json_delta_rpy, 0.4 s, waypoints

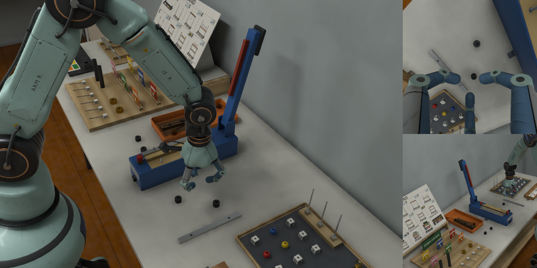R 372 -123 115, 0 4 -100, 90 43 2, 38, tips 0 -27 133, 23 13 133, -23 14 132. Base. Camera 13 -769 863, 39 68 -62, 87 -49 0

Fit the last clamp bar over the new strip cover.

{"arm": {"position": {"x": -3.5, "y": -67.0, "z": -50.0}, "rotation": {"roll": 1.2, "pitch": -3.7, "yaw": 48.8}, "thumb": {"thumb_x": 0.0, "thumb_y": -0.1, "thumb_z": 0.0}, "index": {"index_x": -0.3, "index_y": 0.7, "index_z": -0.1}, "middle": {"middle_x": -0.1, "middle_y": 0.1, "middle_z": 0.0}}, "base": {"forward": 0.0, "left": -0.1, "turn_left": 0.0}}
